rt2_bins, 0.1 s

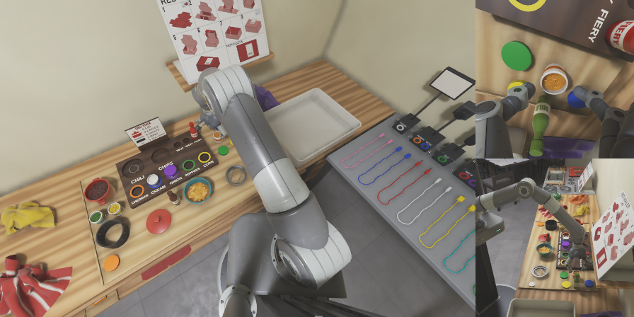R 663 297 90, 9 -8 -99, 66 75 0, 62, tips 0 -44 176, 30 124 157, 0 41 178, -30 124 157. Base. Camera 7 159 922, 51 2 -86, 4 -100 0

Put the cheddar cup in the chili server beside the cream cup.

0 128 128 123 128 128 128 151 128 128 128 128 128 128 128 128 128 128 128 128 128 128 128
